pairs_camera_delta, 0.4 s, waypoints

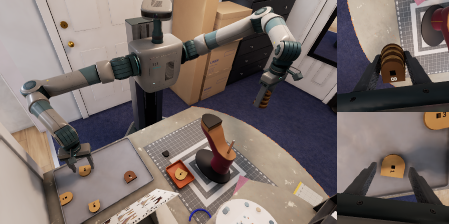R -431 284 932, -5 72 69, -97 15 -21, 76. L 445 -49 880, -4 71 70, -83 37 -42, 54. Base. Camera 909, 4 -72 -70

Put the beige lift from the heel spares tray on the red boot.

R: position x=-1 y=+13 z=+13 rotation rx=+0.1 ry=+0.3 rz=-0.4 | L: position x=+0 y=+0 z=+0 grip=-10 | base forward=+0 left=+0 turn_left=+0.0
